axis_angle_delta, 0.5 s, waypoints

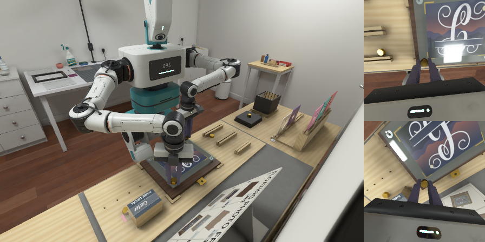R 518 -266 68, 0 0 -100, 70 72 0, 24. L 351 -39 69, 0 0 -100, 5 -100 0, 24. Base. Camera 864 -563 626, -61 58 -53, 68 74 3

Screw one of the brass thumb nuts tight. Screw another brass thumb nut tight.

right position: 0.0 0.1 0.0; rotation: 0.01 0.00 -1.00 67.0; gripper: 0.0
left position: 0.1 -0.1 0.0; rotation: 0.00 0.00 -1.00 66.9; gripper: 0.0
base: 0.0 0.0 0.0
